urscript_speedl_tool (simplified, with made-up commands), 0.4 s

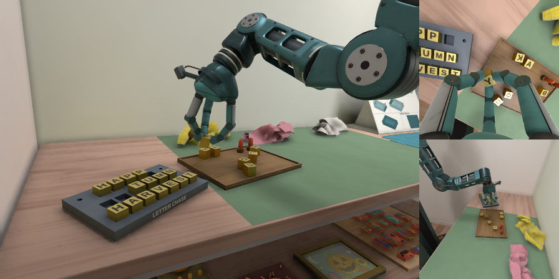R -2 149 587, -16 97 16, 79 3 62, 20, tips 0 -18 152, 13 8 151, -18 11 152. Camera 248, 1 26 96, 100 -6 0

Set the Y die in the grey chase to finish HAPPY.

speedl(in_tool([0.019, -0.111, 0.014, -0.05, -0.25, 0.70]), a=5)
rq_move(246)
set_thumb([0.000, 0.000, 0.000])
set_index([0.000, 0.000, 0.000])
set_middle([0.000, 0.003, 0.000])
